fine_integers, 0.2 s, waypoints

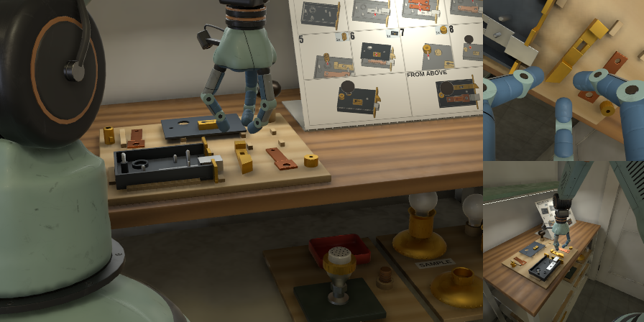R 470 -124 86, 0 5 -100, 38 -92 -5, 30, tips 0 -30 146, 17 10 145, -16 10 145. Base. Camera -511 -247 424, 92 12 -38, 12 -99 -3
47005,-12375,8617,-30351,-6000,-75,2968,0,-2995,14642,1689,965,14541,-1642,978,14525,0,0,0

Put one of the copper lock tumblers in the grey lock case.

49561,-15468,7516,-30593,-6187,-18,2228,0,-2495,14442,1089,565,14241,-1042,578,14225,-5,-3,1
